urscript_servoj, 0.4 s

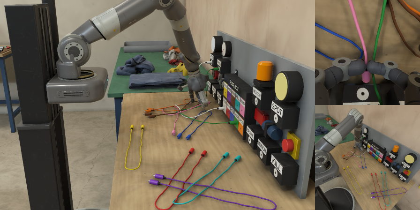R joints -6 54 32 99 -76 30 -22, 629 317 35, 30 14 -95, -13 99 10, 0, tips 0 -15 158, 30 94 177, 0 9 160, -30 94 176. Torso joints 798. Base. Camera 294 -1254 573, 6 95 -32, 100 -7 -1
servoj([-0.0969, 0.9488, 0.5576, 1.7251, -1.3217, 0.5283, -0.3842])
rq_move(255)
set_thumb([0.000, -0.015, 0.158])
set_index([0.030, 0.094, 0.177])
set_middle([0.000, 0.009, 0.160])
set_ring([-0.030, 0.094, 0.176])
set_torso([0.798])
set_base([0.000, 0.000, 0.0000])

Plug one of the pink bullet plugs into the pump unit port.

servoj([-0.0753, 0.9820, 0.5799, 1.6561, -1.2846, 0.5668, -0.4822])
set_thumb([0.000, -0.009, 0.156])
set_middle([0.000, 0.001, 0.156])
set_base([0.000, 0.000, -0.0001])
